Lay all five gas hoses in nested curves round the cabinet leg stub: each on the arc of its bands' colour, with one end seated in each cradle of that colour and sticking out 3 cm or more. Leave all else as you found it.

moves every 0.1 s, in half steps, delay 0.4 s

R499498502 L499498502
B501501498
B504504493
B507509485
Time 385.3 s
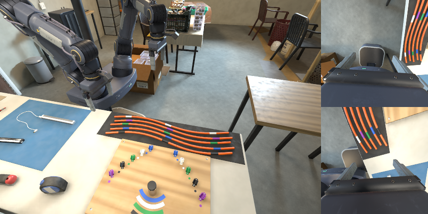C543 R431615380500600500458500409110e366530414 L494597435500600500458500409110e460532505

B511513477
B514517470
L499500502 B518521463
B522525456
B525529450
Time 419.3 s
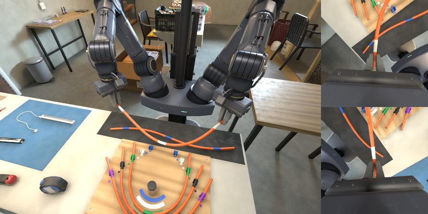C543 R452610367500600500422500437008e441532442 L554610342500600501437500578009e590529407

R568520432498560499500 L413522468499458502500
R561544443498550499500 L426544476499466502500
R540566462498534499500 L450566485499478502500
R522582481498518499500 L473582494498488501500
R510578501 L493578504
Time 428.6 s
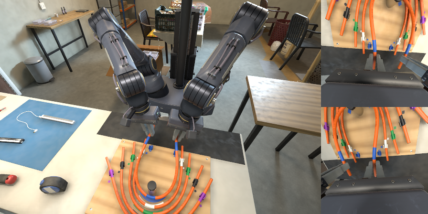C543 R487626341520598494407521530008e444542412 L512626335480598504404479517009e570535388

R502542509 L504544509
R501530504 L501530504
R501520502 L499520502
R501510502
L501502502
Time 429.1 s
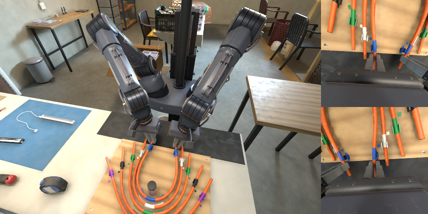C543 R488644345520598493407521530008e442546408 L514644339480598504404479517009e567538384

hold
hold
R502500501502510501510 L499500502500490500510
R502500499502518501500 L498500501500482500500
R504500499500514500500 L497500503500486500500
hold
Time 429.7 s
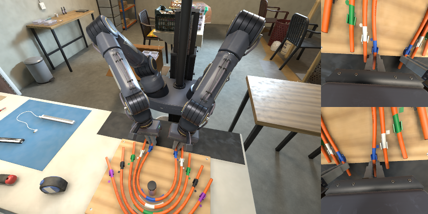C543 R488647346520598493407521530008e442547406 L513647339479598504404479517009e566540382

R497502503 L503502503
R497500503 L506500502
R497488503 L504490501
R497470503 L504472501
R498440501499498502500 L504440499498502499500
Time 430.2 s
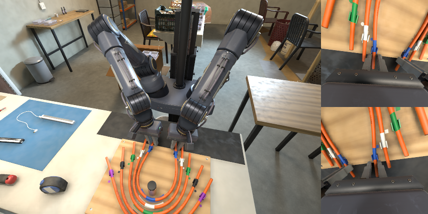C543 R489647345519598491410521538017e444546406 L512647339479598501403479509018e565539383

R491416502496494505500 L509414496495506496500
R473398498493486510500 L523398486489514495500
R457390496489478516540 L536390477484522491540
R449398496486472519540 L544398471478526489540
R445414496484472518540 L546414470478528491540
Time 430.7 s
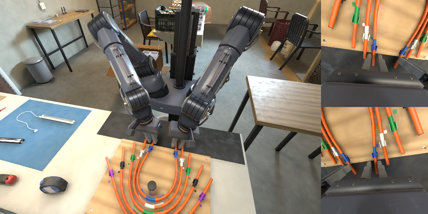C543 R488638345518598492409520537018e444542412 L514638339480598501403480510019e569535388

R443428494484474518540 L546428470477528493540
R449446496485476516540 L541446472479524494540
R457466496486478513540 L536466475481520494540
R465482498487482509540 L531482480484516497540
R475492499490490505500 L522492488488512499540
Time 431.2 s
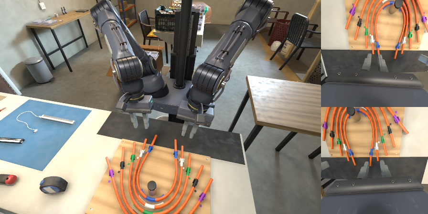C543 R477614344508598483402510516041e443536424 L523614333485598489406489531019e577531398

R485498500494494505500 L512496495494508498533
R494500500 L505498497
R498500501 L502500499498500499500
hold
hold
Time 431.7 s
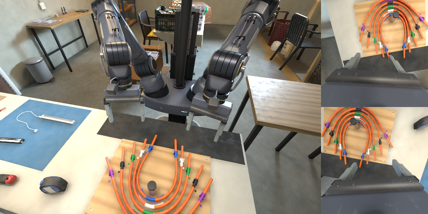C543 R466605343501596472400501497109e442534433 L532606326486596475413500549098e584529403

hold
hold
hold
hold
hold
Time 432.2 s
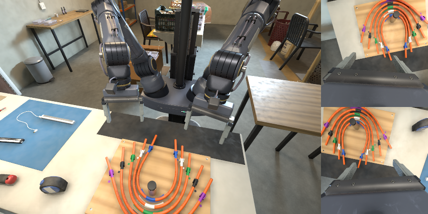C543 R465606343501596471400500497109e442534433 L532606326486596475413500550110e584529403

hold
hold
hold
hold
hold
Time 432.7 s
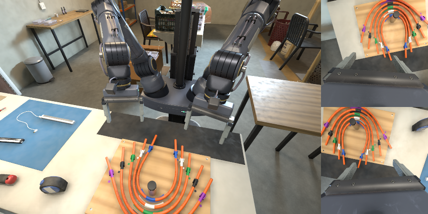C543 R465606343501596471400500497109e442534433 L532606326486596475413500550110e584529403

hold
hold
hold
hold
hold
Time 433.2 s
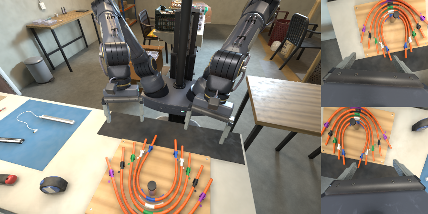C543 R465606343501596471400500497109e442534433 L532606326486596475413500550110e584529403

done
